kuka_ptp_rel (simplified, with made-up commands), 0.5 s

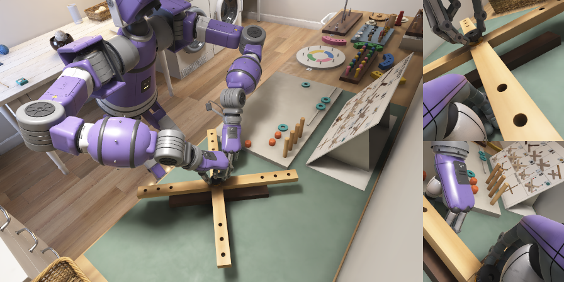R joints 132 57 -116 98 114 -40 -32, 538 -190 106, 0 0 -100, 50 87 0, 25, tips 15 27 124, 24 67 125, 6 67 125, -10 43 56. L joints 106 29 -100 104 61 -41 39, 470 -58 19, -13 -11 -98, -65 76 0, 20, tips 15 -29 124, 23 -64 125, 6 -65 125, -10 -40 66. Torso joints 387. Base. Camera 876 -542 736, -49 52 -70, 79 61 -10

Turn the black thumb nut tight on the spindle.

R: PTP_REL {A1 0.90, A2 1.63, A3 -0.53, A4 13.58, A5 -46.13, A6 -3.08, A7 69.90}
R: GRIP(9.8)
R: SET_thumb({thumb_x 0.7, thumb_y 3.3, thumb_z -2.1})
R: SET_index({index_x -0.3, index_y -1.5, index_z -0.6})
R: SET_middle({middle_x 0.2, middle_y -2.6, middle_z -0.7})
L: PTP_REL {A1 -0.16, A2 -0.01, A3 -0.20, A4 -0.07, A5 -0.18, A6 0.23, A7 0.09}
L: GRIP(20.5)
L: SET_index({index_x 1.1, index_y -0.1, index_z 0.0})
SET_torso({t1 1.6})
